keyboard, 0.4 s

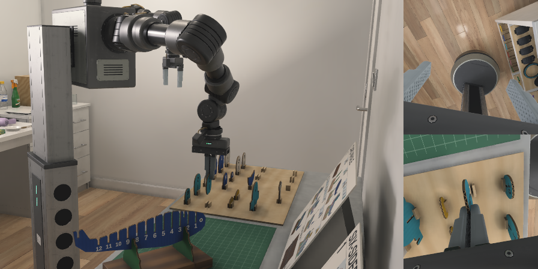R 37 406 1358, 0 100 0, -96 0 28, 3. L -130 183 2067, 0 100 0, 59 0 -81, 110. Base. Camera 515, 1 20 98, 100 -3 0

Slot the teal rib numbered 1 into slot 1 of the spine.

R> a13 r30 s90 q13 x3
